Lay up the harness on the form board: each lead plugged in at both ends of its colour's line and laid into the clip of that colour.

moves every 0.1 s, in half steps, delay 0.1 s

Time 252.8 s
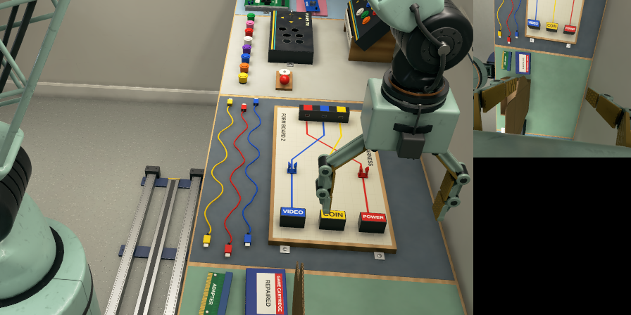C541 R565664410500600500600500492176e477500405

hold
B495500500
B483500500
B471500500
B467500500
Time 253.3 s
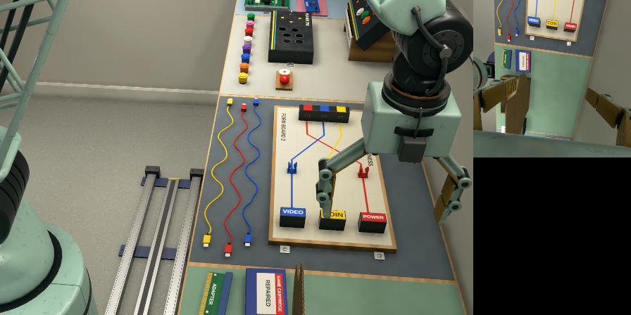C541 R564664408500600499600500492176e477500403

B474500501
B488500501
hold
hold
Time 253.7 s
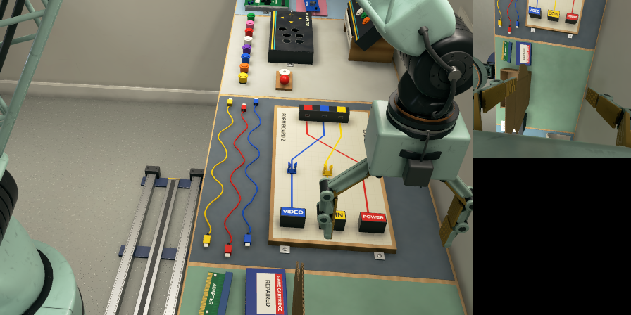C541 R563664396500600501600500492176e476500391

hold
hold
hold
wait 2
R500498500e493506500
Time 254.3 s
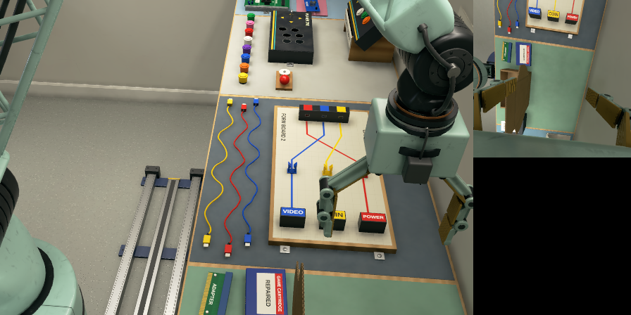C541 R563664397500600500600500492176e476500392

Re488510499
Re488512499
Re488514499
Re486518500
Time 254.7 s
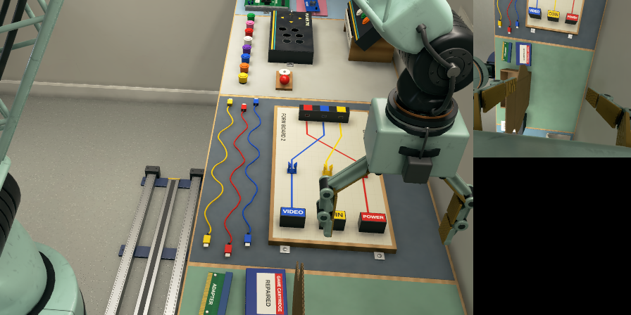C541 R563664397500600500600500492176e474502392

Re484520499
Re484522499
Re481524499
Re480528498
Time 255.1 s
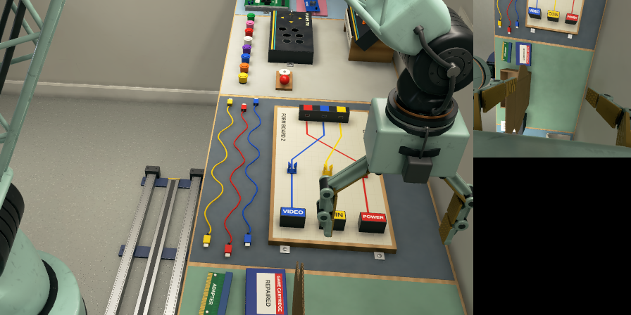C541 R564664397500600500600500492176e471506392

Re478530500
Re480532498
Re480532498
Re481532499
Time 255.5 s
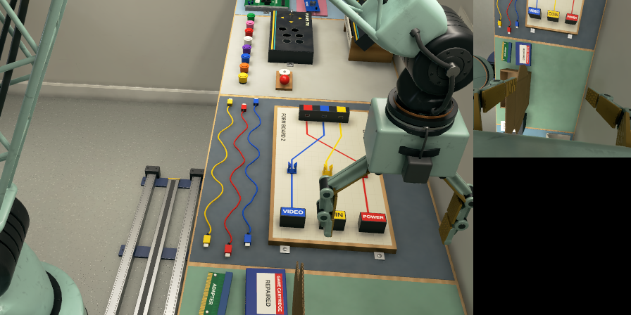C541 R564664397500600500600500492176e466513392

Re481532499
Re481532499
Re484534499
Re484534499
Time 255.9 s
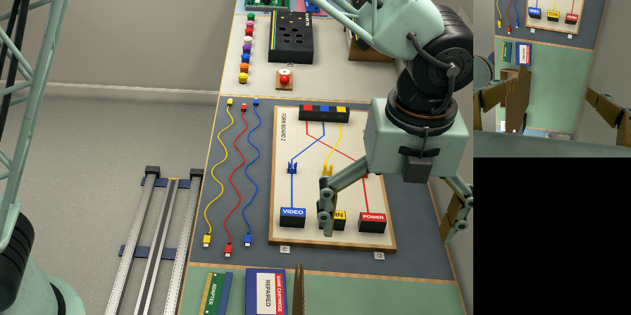C541 R563664397500600500600500492176e461520391

Re484534499
Re484534499
Re486534500
Re487534498
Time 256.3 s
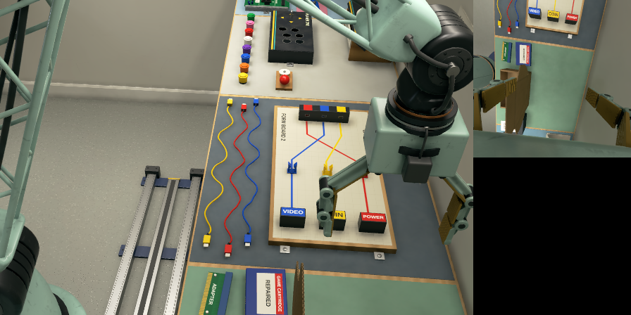C541 R563664397500600500600500492176e457527391

Re487534498
Re487536498
Re488538499
R500502500e491532499
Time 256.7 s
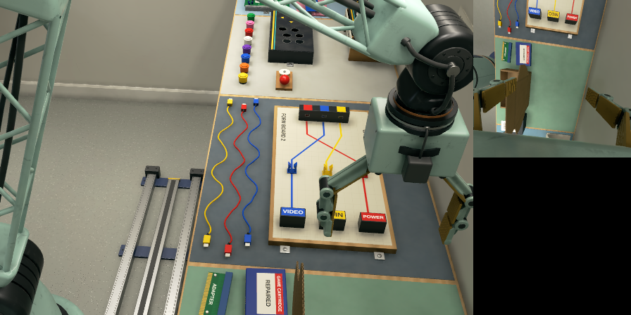C541 R563664397500600500600500492176e454535391

Re493524500
Re496518499
hold
Re498510499
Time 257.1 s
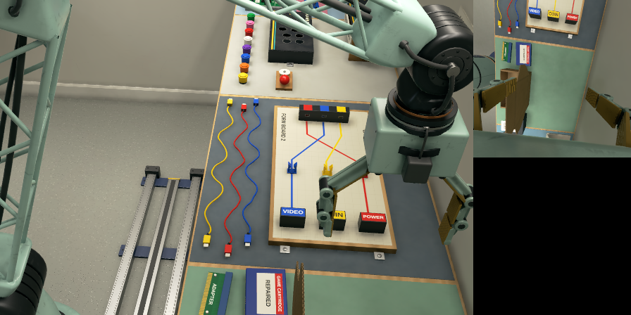C541 R563664397500600500600500492176e452540391

hold
R500504500
hold
R500502500
